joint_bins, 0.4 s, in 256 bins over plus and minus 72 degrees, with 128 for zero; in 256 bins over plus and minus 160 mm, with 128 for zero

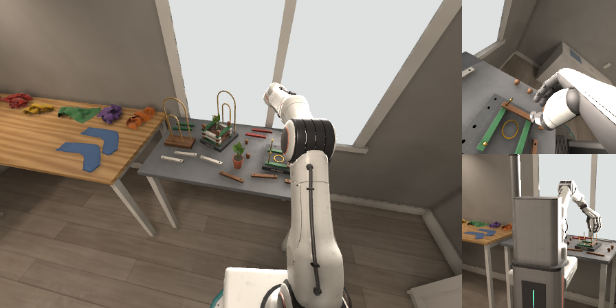R joints 0 47 61 -67 101 83, 738 -129 167, 1 0 -100, -26 -96 0, 26, tips 21 43 177, 30 90 179, 6 90 178, -18 91 173, -39 93 156. Torso joints 502. Base. Camera 24 160 791, 71 3 -70, 4 -100 0

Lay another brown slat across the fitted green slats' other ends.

124 128 131 128 153 149 47 128 128 128 128 128 128 128 128 128 128 128 128 128 128 128 128 128 128 128
